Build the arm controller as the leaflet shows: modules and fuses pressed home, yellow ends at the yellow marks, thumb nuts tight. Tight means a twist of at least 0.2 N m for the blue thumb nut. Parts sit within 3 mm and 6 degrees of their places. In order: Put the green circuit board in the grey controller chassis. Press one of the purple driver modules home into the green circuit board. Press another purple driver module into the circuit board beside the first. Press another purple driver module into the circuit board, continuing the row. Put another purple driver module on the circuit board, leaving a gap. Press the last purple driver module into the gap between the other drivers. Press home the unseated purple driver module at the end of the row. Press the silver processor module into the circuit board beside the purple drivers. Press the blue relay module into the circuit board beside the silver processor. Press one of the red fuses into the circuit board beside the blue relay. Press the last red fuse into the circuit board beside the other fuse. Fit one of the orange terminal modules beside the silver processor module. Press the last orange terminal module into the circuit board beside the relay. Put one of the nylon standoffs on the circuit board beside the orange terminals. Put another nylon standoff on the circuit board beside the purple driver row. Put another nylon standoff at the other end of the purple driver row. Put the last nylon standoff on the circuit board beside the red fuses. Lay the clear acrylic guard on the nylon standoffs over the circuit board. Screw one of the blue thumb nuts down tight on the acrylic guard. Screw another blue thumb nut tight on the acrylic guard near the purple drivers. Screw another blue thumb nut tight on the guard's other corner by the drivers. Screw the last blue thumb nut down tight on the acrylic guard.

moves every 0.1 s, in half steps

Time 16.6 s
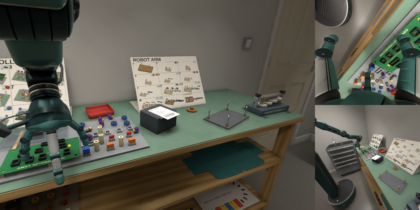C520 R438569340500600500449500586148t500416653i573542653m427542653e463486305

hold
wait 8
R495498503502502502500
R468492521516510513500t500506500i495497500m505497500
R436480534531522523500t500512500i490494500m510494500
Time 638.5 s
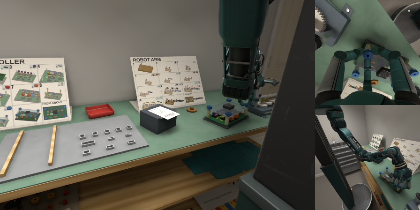C520 R611569450500600501415500447021t500482652i517510652m484509652e564528385

R500500500498602499500t500508497m509495496
R499500502498604499500t500509496i489493494m510494494
R497500500500604500500t500510496i488493494m512493494
R497498500500604500500t500510495i487492493
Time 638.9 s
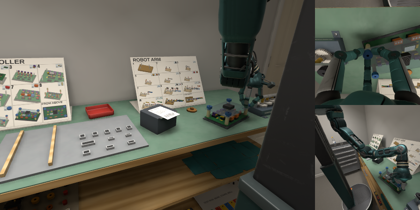C520 R611569450500600501402500520020t500482652i517510652m485509652e564520394

R497498500497602500500
R499500502499596502500
R497498500500564500500
hold
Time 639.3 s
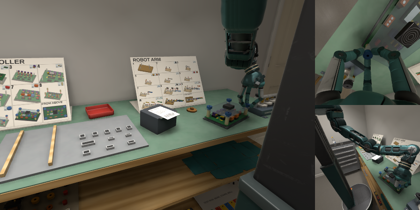C520 R611569450501600500434500575020t500482652i517510652m485509652e569506404

R497498500499504502500t500509496i489493495m510494495
Rt500510496i488493494m511494494
Ri488492494m512493494
Rt500509496i489493495m510494495
R497498500500498500500t500504498i496497498m504497498
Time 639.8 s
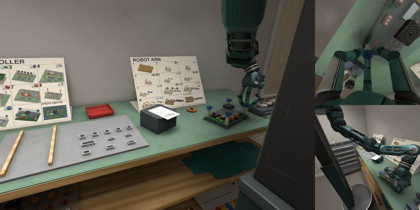C520 R611569450500600500436500577020t500482652i517510652m485509652e570504404

R497498500500496500500t500499500i501500500m499500500
R497500500500496500500t500499500
R497500500500492500500t500499500i502501500m499501500
R499500502500462500500t500499500m498501500
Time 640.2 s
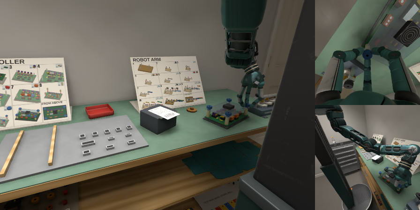C520 R611569450500600500433500574024t500479653i518510652m483510652e569506404

R499500502500426500500
R500500500500404500500t500499499
R500500497500396500500t500500499
R500500497500394500500
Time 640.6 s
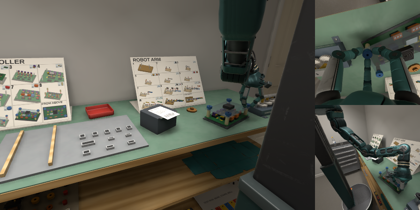C520 R611569450500600500402500518027t500478652i519511652m481511652e564520395

R501500498500394500500
R501500498501394498500
R501500498503398500500
R500500500501426498500
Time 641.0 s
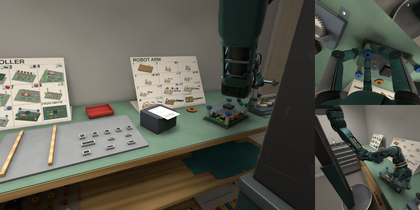C520 R611569450500600500418500443027t500478652i519511652m481511652e564528385

R503500500500468500500
hold
hold
R498500499500502500500t500500501m501500500
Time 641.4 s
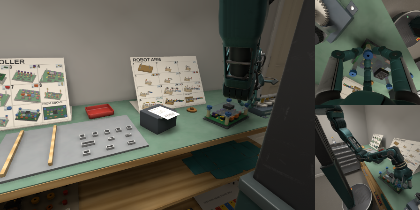C520 R611569450500600500427500432027t500478652i519511652m481511652e565529384

R498500499500504500500t500504501i496498500m504498500
R500500500500506500500
R500500500500506500500t500505500i496498500m504498500
R499500502500504500500t500506500i501500500m500500499
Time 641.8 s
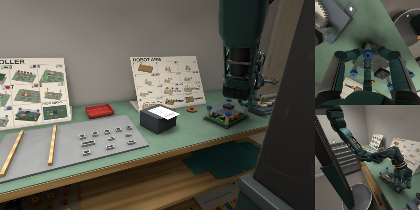C520 R611568450500600500425500434023t500481653i518510653m483510653e564529384

R500502500500510500500t500505498i494497497m506497497
R500502500500546500500t500508495i489493494m511494494
R498502499499584502500t500511494i484491492m516491492
R497500500500602500500m515492493
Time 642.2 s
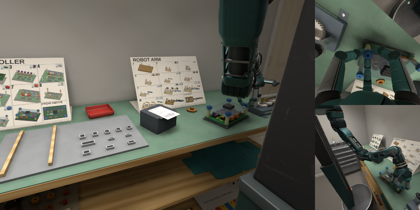C520 R611569450500600500407500463020t500483652i517510652m484509652e564527387

R497500500500604500500
R497500500498606499500i486492493m513493493
R497500500497604500500m513493493
R497500500499600502500
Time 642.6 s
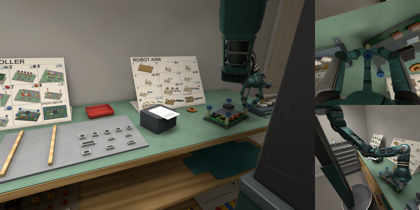C520 R611569450500600500408500539020t500482652i517510652m485509652e566516397

R497500500500594500500
R497498500498564499500
R497498500499526502500
hold
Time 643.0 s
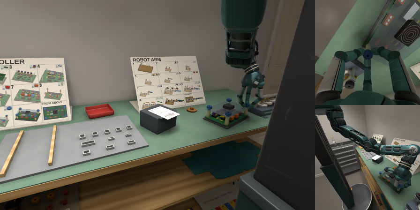C520 R611569450501600500436501577020t500482652i517510652m485509652e570505404

hold
R497500500500498500500t500507497i491495496m508496496
R497500500500496500500t500501499i499499499m502499499
R497498500500494500500t500499500i501500500m499500500
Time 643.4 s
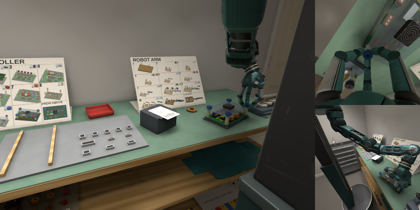C520 R611569449501600500435500576021t500482653i517510652m484509652e570505404

R499500502500488500500t500499500i501501500m499501500
R499500502500456500500t500498500i502501500m499501500
R499500502500420500500t500498500i502501500m498501500
R498500499500400500500i502501500
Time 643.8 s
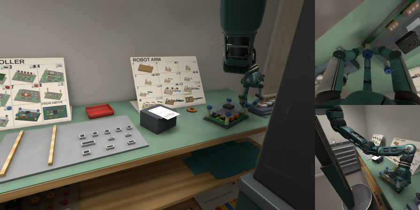C520 R611569450500600500414500551026t500478653i519511652m482510652e566513400

R498500499500396500500t500499499i501500500
R501500498500394500500
R501500498500394500500i499500500
R501500498501394498500
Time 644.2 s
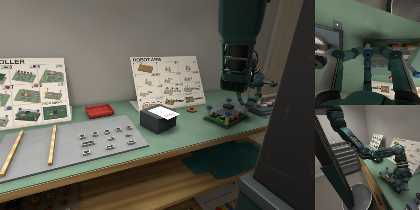C520 R611569450500600500403500474028t500477652i520511652m481511652e563525389

R501500498501400498500m499501500
R501500498501436498500
R500500500502476501500
R500502500
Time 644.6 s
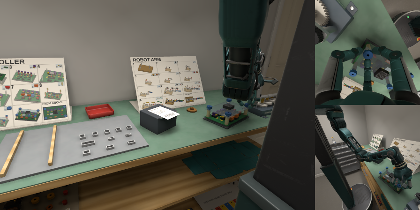C520 R611568450500600501427501432029t500477652i519511652m480511652e564529384

R500502500500500500500
Rt500501500i498499500m502499500
R500500500500502500500t500504500i496498500m504497500
R500500500500504500500
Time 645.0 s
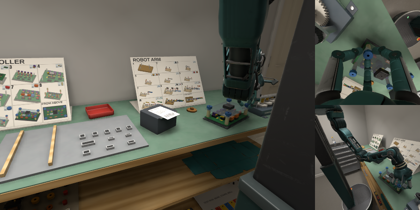C520 R611569450500600501427501432026t500479652i519511653m482511653e564529383

R500500500500504500500t500504500i500500499m504497500
R500500500500504500500t500504501i501500500m501500500
R500500500499504502500t500501500i497498499m502499499
R500500500499510502500t500503498i491495497m507496497
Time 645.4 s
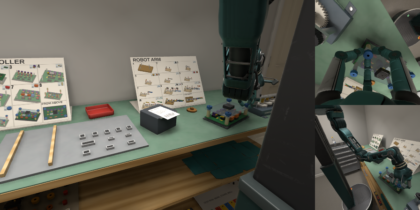C520 R611569450500600500425500434023t500482653i519511653m483510653e564529384

R498500499500544500500t500506496i487493494m511494494
R498500499500580500500i489494495
R499500502500600500500t500508497i489494495m511494495
R499500502498604499500t500509496i488493494m512494494
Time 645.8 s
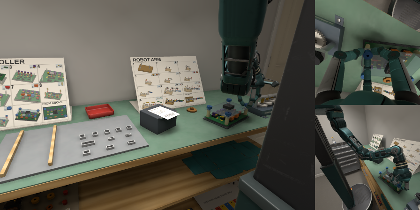C520 R611569450499600501402500480021t500482652i517510652m484509652e564525389

R497500500498604499500i487492493m513493493
R497498500500604500500t500510495i486492493
R497498500500602500500
R499498502499598502500
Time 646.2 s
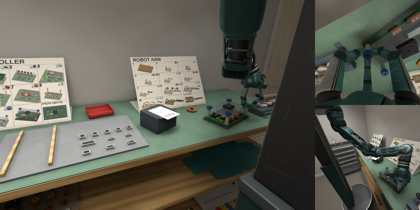C520 R611569450500600501416500554020t500482652i517510652m485509652e567514399

R497498500497568500500
R497498500497528500500
Rt500509496i487492494m512493494
R497498500502500501500i488493494
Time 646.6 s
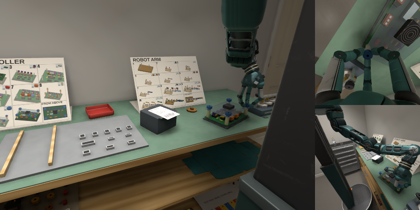C520 R611569450501600499436501577020t500482652i517510652m485509652e570504405

Rt500510495i487492493m513492493
Ri487492493
Rt500509496i488493494m512493494
R497498500500498500500t500504499i495497498m505497498
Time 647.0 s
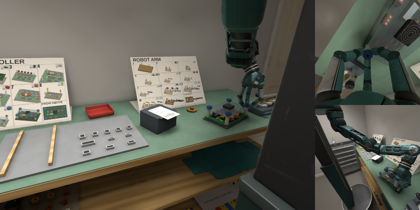C520 R611569450500600500436500577020t500482652i517510652m485509652e570505404

R497498500500496500500t500499500i501500500m499500500
R497498500500496500500t500499500
R499500502500494500500t500499500i501501500m499501500
R499500502500466500500t500499500i502501500m498501500
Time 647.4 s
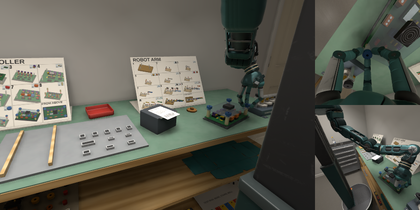C520 R611569450500600500431500572024t500479653i518510653m483510653e569505404

R499500502500428500500
R498500499500404500500t500499499
R500500497500398500500
R501500498500396500500
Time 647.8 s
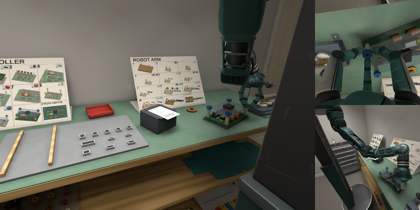C520 R611569450500600500401500510028t500478652i519511653m481511653e564520395

R501502498500394500500
R501502498501394498500m499501500
R501500498501394498500
R500498500501422498500
